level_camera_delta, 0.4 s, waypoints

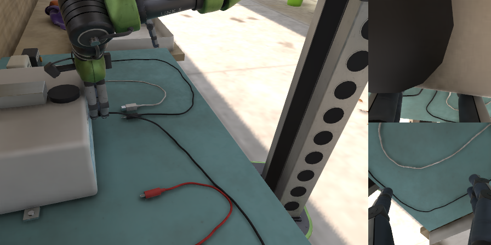R -142 276 805, -3 100 -2, -98 -2 19, 126, tips 0 -75 146, 12 74 147, -12 74 147. L -179 347 516, 0 100 0, -41 0 91, 6, tips 0 12 144, 12 -10 146, -12 -12 147. Base. Camera 412, 3 58 81, 100 -6 0

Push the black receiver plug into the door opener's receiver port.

R500499500500500500500 L502502500500500500505t500503500i500496501m500496501 B499500500
